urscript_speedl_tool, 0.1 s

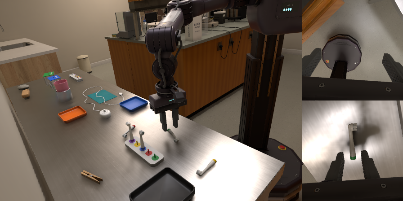R 21 383 566, 0 100 0, -92 0 -39, 30. L 457 121 533, 0 100 0, -100 0 10, 110. Camera 417, -5 45 89, 99 11 0

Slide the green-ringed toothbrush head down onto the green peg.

speedl(in_tool([0.002, 0.002, 0.061, 0.00, 0.00, 0.00]), a=5) # right
rq_move(185) # right
speedl(in_tool([0.000, 0.000, 0.000, 0.00, 0.00, 0.00]), a=5) # left
rq_move(0) # left
